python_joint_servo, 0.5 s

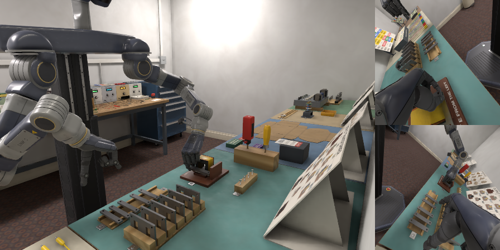R joints 73 33 -69 115 77 -106 -59, 332 -171 164, 0 4 -100, 0 100 4, 71, tips 15 -12 123, 15 105 124, 6 44 74, -10 40 66, -21 39 59. L joints 79 67 -115 102 90 -54 -68, 357 229 44, 5 11 -99, -8 99 10, 2, tips 16 -35 124, 16 -59 125, 7 -45 63, -10 -43 56, -22 -42 51. Torso joints 630. Base. Camera 934 -541 479, -59 77 -25, 79 61 -2
right.servo_j([1.277, 0.575, -1.211, 2.004, 1.336, -1.842, -1.033])
right.gripper.move(0.071)
right.move_thumb(0.015, -0.012, 0.123)
right.move_index(0.015, 0.105, 0.124)
right.move_middle(0.006, 0.044, 0.074)
right.move_ring(-0.010, 0.040, 0.066)
right.move_little(-0.021, 0.039, 0.059)
left.servo_j([1.385, 1.175, -2.001, 1.779, 1.566, -0.944, -1.183])
left.gripper.move(0.002)
left.move_thumb(0.016, -0.035, 0.124)
left.move_index(0.016, -0.059, 0.125)
left.move_middle(0.007, -0.045, 0.063)
left.move_ring(-0.010, -0.043, 0.056)
left.move_little(-0.022, -0.042, 0.051)
torso.move(0.630)
base.move(0.000, 0.000, 0.000)

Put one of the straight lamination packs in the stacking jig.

right.servo_j([1.276, 0.576, -1.210, 2.003, 1.336, -1.841, -1.033])
right.move_index(0.016, 0.105, 0.124)
left.servo_j([1.376, 1.172, -1.995, 1.764, 1.575, -0.950, -1.207])
left.gripper.move(0.000)
left.move_thumb(0.018, -0.052, 0.118)
left.move_index(0.018, -0.042, 0.118)
left.move_ring(-0.010, -0.043, 0.055)
